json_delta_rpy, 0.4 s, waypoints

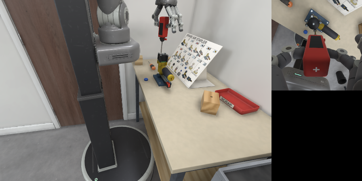R 360 98 1174, 2 -3 -100, 41 -91 3, 35, tips 0 -32 157, 30 95 176, 0 26 159, -30 94 176. Base. Camera -32 -681 1295, 22 81 -54, 96 -28 -1

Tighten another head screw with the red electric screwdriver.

{"arm": {"position": {"x": -1.2, "y": -0.3, "z": -6.7}, "rotation": {"roll": -0.2, "pitch": 0.2, "yaw": 0.0}, "grip": 0.13, "thumb": {"thumb_x": 0.0, "thumb_y": 26.5, "thumb_z": -13.1}, "index": {"index_x": 0.0, "index_y": 0.1, "index_z": -0.1}, "middle": {"middle_x": 0.0, "middle_y": -41.5, "middle_z": -27.7}, "ring": {"ring_x": 0.0, "ring_y": 0.1, "ring_z": -0.1}}}
